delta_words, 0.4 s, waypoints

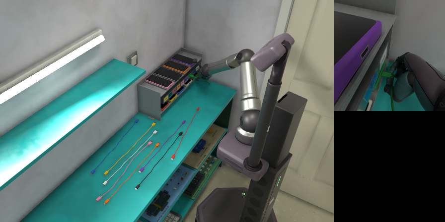R 235 1309 1919, -41 87 28, 57 0 82, 0, tips 16 37 106, 18 60 108, 6 44 72, -10 40 64, -22 39 58. Base. Camera 2165, 1 64 77, 100 -1 0

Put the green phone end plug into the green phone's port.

R left 6 ccw 1 open 9t502493502i500504500m500500503r500500502l500500502 B500500501
